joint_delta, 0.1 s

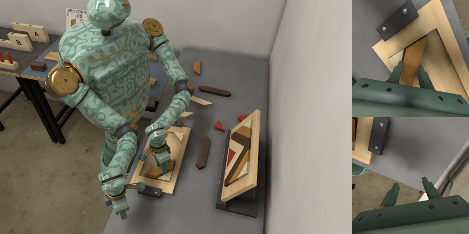R joints 45 -21 48 104 71 149 -1, 425 -363 95, -1 0 -100, 89 -45 -1, 60. L joints 59 -6 -81 78 80 -108 3, 406 -109 44, 14 -6 -99, -92 35 -15, 38. Torso joints 393. Base. Camera 867 -592 1063, -43 54 -72, 78 62 0

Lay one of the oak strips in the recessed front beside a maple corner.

L494504492509478510503515 B500500500
